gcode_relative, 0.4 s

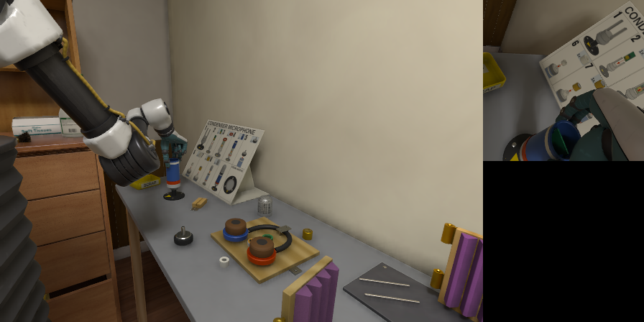R 493 -459 137, 0 1 -100, 83 -56 0, 42, tips 14 18 124, 24 75 126, 6 76 126, -10 40 59, -21 40 53. Base. Camera -488 -397 402, 91 -32 -26, -32 -95 2

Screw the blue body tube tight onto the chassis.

G91 G1 X0.3 Y0.1 Z0.2 A-0.1 B-0.2 C-43.9 S27.3
M100 (ring) 0.1 1.6 -2.8
M100 (little) -0.6 1.7 -2.8
